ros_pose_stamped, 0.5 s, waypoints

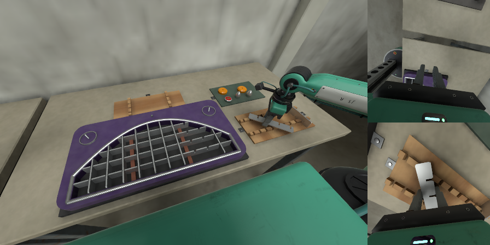R 400 -494 879, 0 0 -100, 72 -70 -1, 33. L 415 480 1107, 1 0 -100, 100 0 1, 22. Base. Head -17 50. Camera 126 -23 1343, 61 -19 -77, -29 -96 0
right_pose: {position: {x: 0.3996, y: -0.4942, z: 0.8790}, orientation: {x: -0.921, y: -0.390, z: 0.001, w: 0.003}}
right_gripper: {position: 0.0331}
left_pose: {position: {x: 0.4146, y: 0.4802, z: 1.1069}, orientation: {x: 0.708, y: 0.706, z: 0.002, w: 0.002}}
left_gripper: {position: 0.0217}
base: {forward: 0.0000, left: 0.0000, turn_left: 0.000}
head: {pan: -0.296, tilt: 0.874}

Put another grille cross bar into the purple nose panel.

right_pose: {position: {x: 0.4017, y: -0.4782, z: 0.9808}, orientation: {x: -0.926, y: -0.377, z: 0.004, w: 0.017}}
right_gripper: {position: 0.0200}
left_pose: {position: {x: 0.4340, y: 0.3883, z: 1.1096}, orientation: {x: 0.816, y: 0.570, z: 0.052, w: 0.074}}
